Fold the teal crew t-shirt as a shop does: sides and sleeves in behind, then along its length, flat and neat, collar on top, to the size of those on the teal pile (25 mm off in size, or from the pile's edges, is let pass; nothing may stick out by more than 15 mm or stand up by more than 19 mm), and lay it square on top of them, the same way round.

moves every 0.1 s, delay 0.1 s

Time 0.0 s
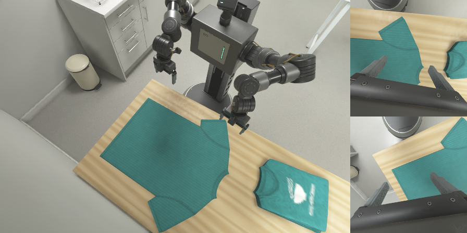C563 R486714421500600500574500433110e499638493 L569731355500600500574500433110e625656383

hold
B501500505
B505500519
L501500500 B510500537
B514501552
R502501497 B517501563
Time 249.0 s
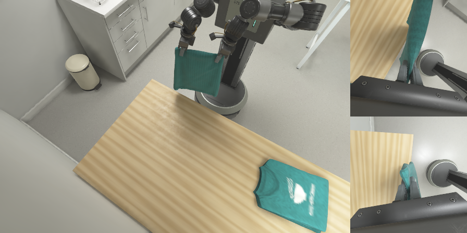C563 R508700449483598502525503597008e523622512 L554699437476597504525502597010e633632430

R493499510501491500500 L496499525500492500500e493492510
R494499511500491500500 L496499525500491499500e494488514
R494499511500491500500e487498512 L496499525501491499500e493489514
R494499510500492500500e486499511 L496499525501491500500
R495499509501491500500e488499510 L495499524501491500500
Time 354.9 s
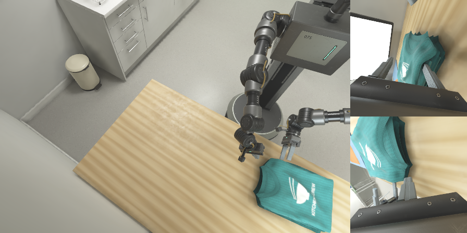C563 R609764323553582478425558532000e595692403 L646765319463531412512595528080e714696351

L504499507
L507499511
L509499513
L512497512
L513496512
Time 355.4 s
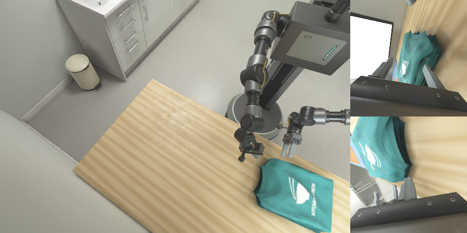C563 R609764323553582478425558532000e595692403 L648764324463531412512595528080e718701350

L512496510
L510496507
L506498504
hold
hold
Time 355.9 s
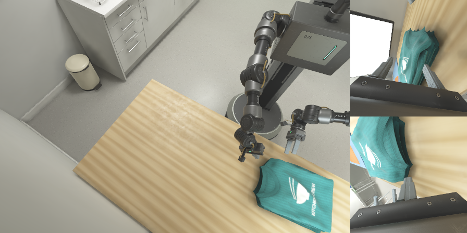C563 R609764323553582478425558532000e595692403 L653763327463531412512595528080e727708349

hold
L500499501501502501500
L503499500502504502497
L505497501505506504500
L508497501508506505500
L510496501511507506500
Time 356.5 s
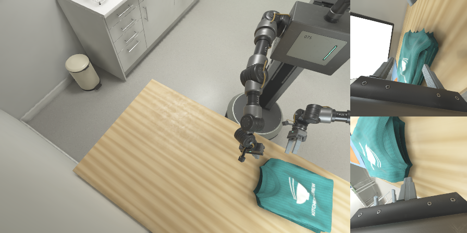C563 R609764323553582478425558532000e595692403 L654762327457532416510594531077e723693348

L514496500514506506495e479420509
L517494499516504505500e519447498
R500500500500500501500 L517494500518503505500e551476488
L516493500518502505500e559490487
L514493501518501505495e553496491
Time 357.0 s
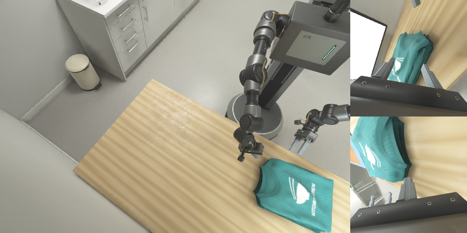C563 R609764323553582478425557532000e595692403 L661760328447547429504585553072e731670347

L512494503518498504500e548498494
L511494503518496503497e540501496
L512495503518495502500e530500498
L513496502518493501497e526498500
L513497502517491500500e517500500
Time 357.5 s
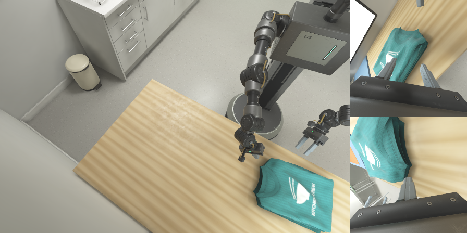C563 R609764323552582478425557532000e595691403 L667757329447563443497566575061e750669345

L511497502517489500500e510500500
L510497502515488499500e503494501
L509497502515488499496
L509498503514488498500
L509498503514487498500
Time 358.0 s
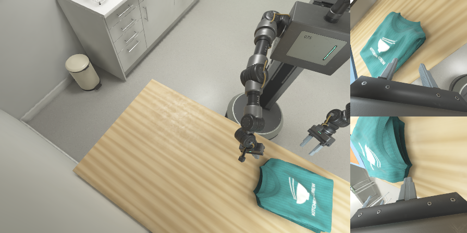C563 R609765323552582478424557532000e595691403 L672756330457577453482544588057e752666345

L508499503513486498500
L507499502512486498496
L507500503512485498500
L507499503512485498500
L506499503512485498500
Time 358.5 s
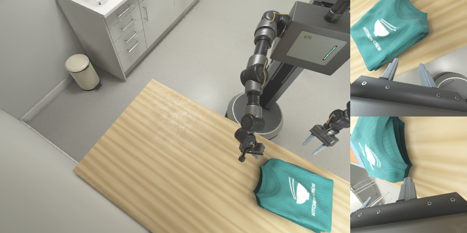C563 R609765323552582478424557532000e595691403 L676756331470587462462525589053e748663346

L506500503511485498496
L505500503511485497500
L505500503510485497500
L505500503510484497500
L505501504511483497496
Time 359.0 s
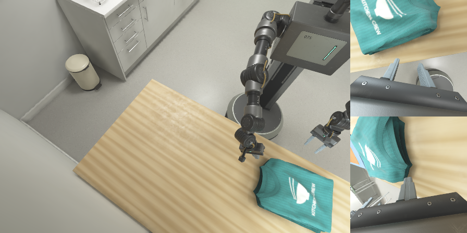C563 R609765323552582478424557532000e595691403 L679756332482594473441512580049e745661347

L505501503511483497500
L504501503510484497500e491498501
L504501503509485497500
L504501503509485497497
L504501504509484497500
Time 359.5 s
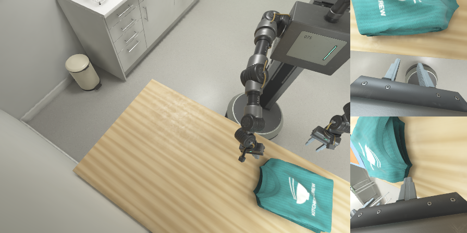C563 R609764323552582478424557532000e595691403 L681756334492599486422503562042e741661347

L503501504509484497500
L502501503508487497500
L502501502506489497500
L501500502504492498500
L501500502503494498500
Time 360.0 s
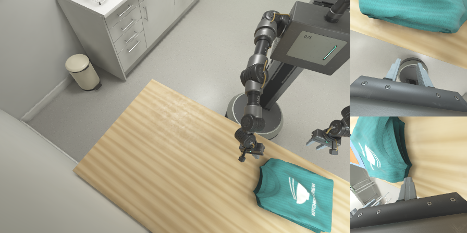C563 R609765323552582478424557532000e595691403 L682757335499600498410500543042e738663347

L501500501502497499500
hold
L500500500
hold
hold
B502500500
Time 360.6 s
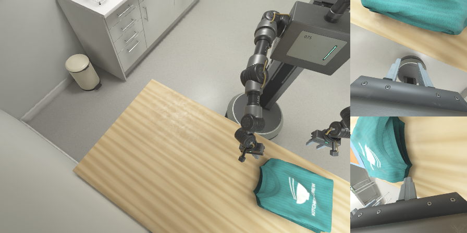C563 R609765323552582478424557532000e595691403 L682757336500600500408500539042e738663347

B509500500
R500500500 B521500500
B534500499
B544500498
B553500498
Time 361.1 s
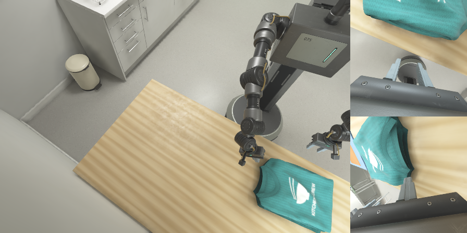C563 R607764316552582478424557532000e592691395 L680756329500600499408500539042e735663340

B559500499
B562500499
B563500500
B559500500
B553500500
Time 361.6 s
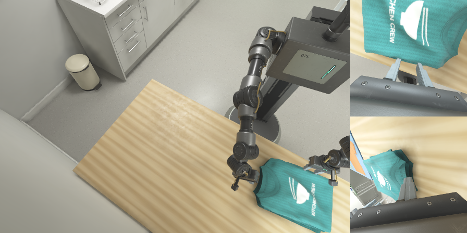C563 R593765284553582478424557532000e577691362 L666757297500600500408500539042e720663306

B546500500
B535500500
B524500500
B511500500
hold
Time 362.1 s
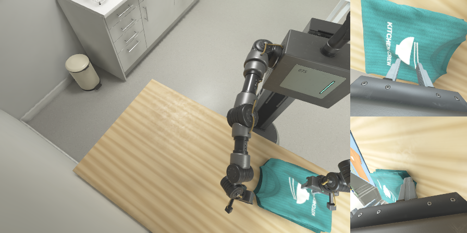C563 R585765267553582478424557532000e571691347 L658757279500600500408500539042e713663291

hold
hold
hold
hold
hold
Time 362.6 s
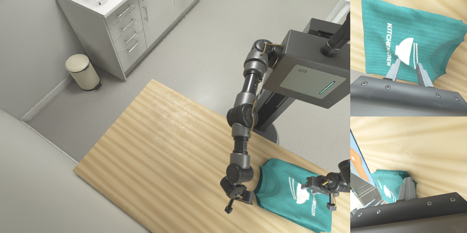C563 R586764267552582478424557532000e571691347 L659757280500600500408500539042e714663291

hold
L507499501500500500496
L514500501
L521500500500500500495
L526500501500500500495
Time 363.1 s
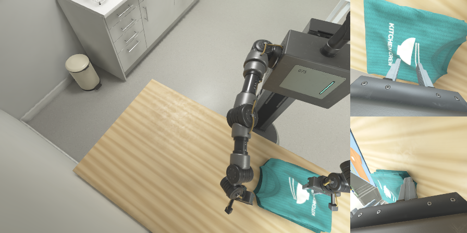C563 R586764267553582478424557532000e571691347 L661757280500600500408500539038e716663291

L529499501500500500495
L529499501500500500497
L524499501
L519500501
L511500501
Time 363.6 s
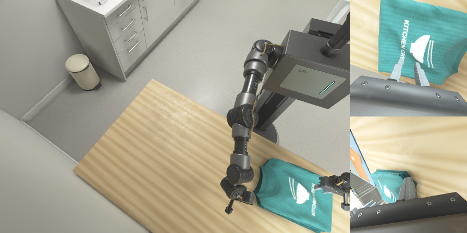C563 R586764267552582478424557532000e571691347 L675757280500600500408500539030e730663291

hold
hold
hold
hold
L507501504
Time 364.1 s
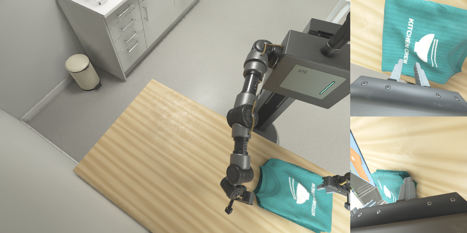C563 R586764267553582478424557532000e571691347 L677757280500600500408500539030e732663291

L515502509
L526505515
L533507519
L536510521e534503505
L533511520
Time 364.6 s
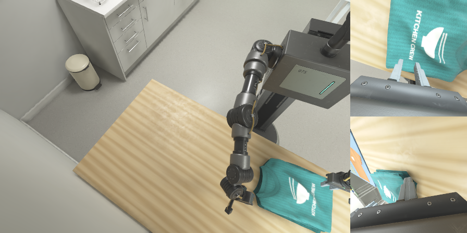C563 R586764267553582478424557532000e571691347 L687759286500600499408500539030e743664292

L528514517
L524516515
L520518512
L516518509
L511515506
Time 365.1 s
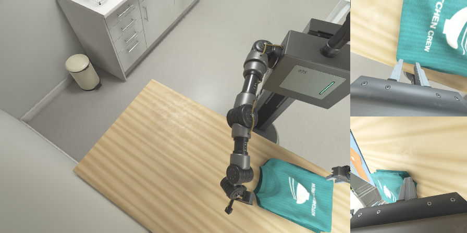C563 R586764267553582478424557532000e571691347 L699766293500600499408500539030e753669293

L506511504
L502506502
hold
hold
hold
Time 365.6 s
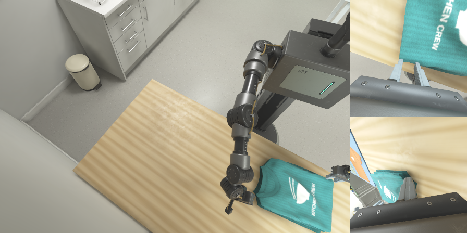C563 R586764267553582478424557532000e571691347 L702770295500600500408500539030e755672293

L500501500
L500503500
L500505500
L500506500
L500507500
L500507501
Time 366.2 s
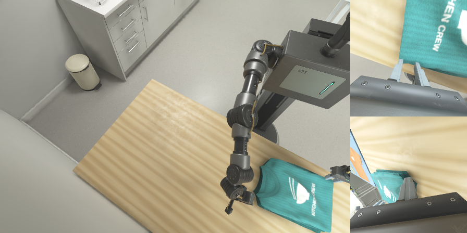C563 R586764267552582478424557532000e571691347 L702772294500600500408500539030e754673293

L500506501
L500506500
L500506500
L500506500
L500506500
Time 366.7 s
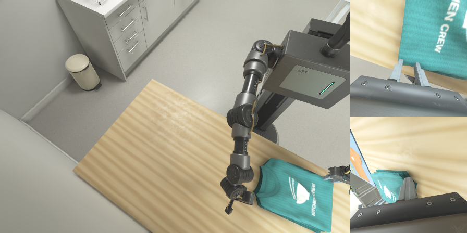C563 R586764267552582478424557532000e571691347 L702776294500600500408500539030e754676292

L500506500
L500506500
L500506500
L500506500
L500507501
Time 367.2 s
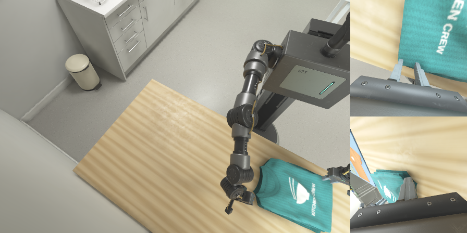C563 R586764267552582478424557532000e571691347 L702779294500600500408500539030e753678292

L500507501
L500507501
L500508500
L500500500500500500497
L500499500501500500509
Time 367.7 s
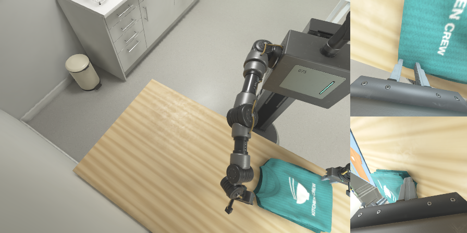C563 R586764267552582478424557532000e571691347 L702780294500600499408501539031e753679292

hold
hold
hold
hold
L499488500
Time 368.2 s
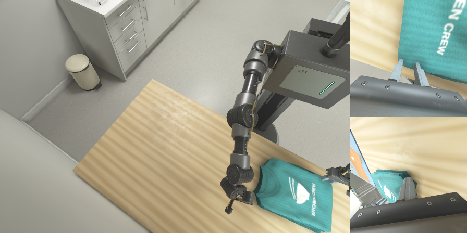C563 R586764267553582478424557532000e571691347 L702779294500600499408501539030e753678292

L498476501
L493475503
L487485507
L478493510
L472495511
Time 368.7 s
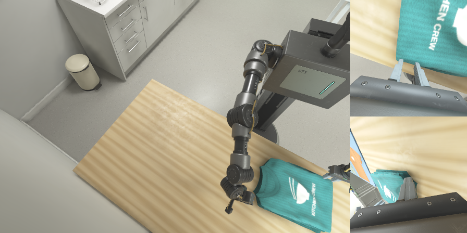C563 R586764267552582478424557532000e571691347 L698771296500600500408500539030e752674292

L469496512
L471498512e470496494
L475500511e474498495
L480501508e478499497
L488502505e488501498
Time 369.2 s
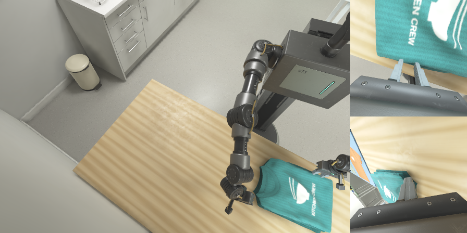C563 R586764267553582478424557532000e571691347 L685770301500600500408501539030e738672289

Le496500499
L499500501500500501500
hold
hold
L500501500
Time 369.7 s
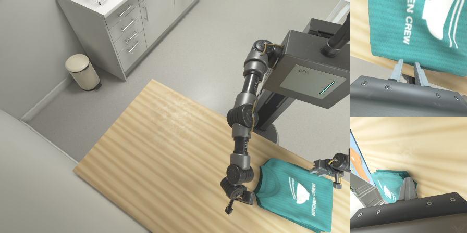C563 R586764267552582478424557532000e571691347 L683771302500600500408500539030e735673289

L500503499
L500505499
L500506499
L500506500
L500506500
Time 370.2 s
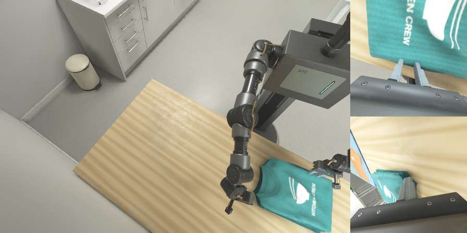C563 R586764267552582478424557532000e571691347 L683773302500600500408500539030e735674289

L500506500
L500507500
L501507500
L501506500
L500506499
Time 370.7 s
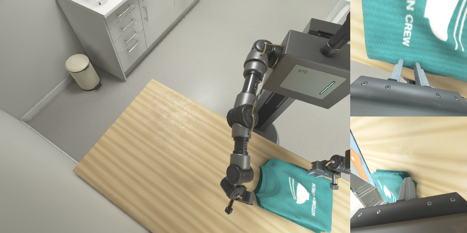C563 R586764267552582478424557532000e571691347 L683776302500600500408500539030e734677289

L500506499
L500507500
L500506500
L500507500
L500506499
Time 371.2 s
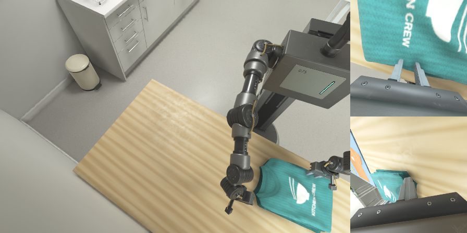C563 R586764267552582478424557532000e571691347 L683779302500600500408500539030e734679288

L500507500
L500507500
L500509499
L500500499
hold
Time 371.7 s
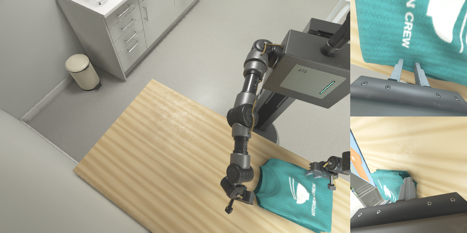C563 R586764267552582478424557532000e571691347 L683780302500600499408500539030e734680288

hold
L500502500
hold
hold
L500487500
